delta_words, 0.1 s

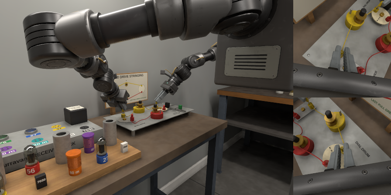R 59 223 981, -68 71 -20, -29 0 96, 9. L -113 224 828, 24 71 66, 94 0 -34, 9. Base. Camera 309, 0 21 98, 100 0 0

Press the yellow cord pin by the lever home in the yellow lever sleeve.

R down 7 close 9 L down 8 tipaway 0 close 9 B500500500
